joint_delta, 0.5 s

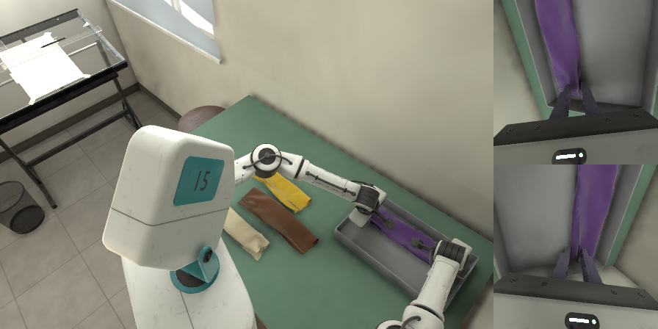R joints 91 14 -111 38 -86 54 -76, 751 -200 29, 45 -1 -89, 86 25 44, 26. L joints 95 2 -113 54 82 -66 -16, 674 62 30, 41 13 -90, -87 -25 -43, 26. Torso joints 274. Base. Camera 92 -300 1025, 24 61 -76, 89 -44 -7

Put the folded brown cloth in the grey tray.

R507501503500516554483500 L498503523501533469480500 B500500500
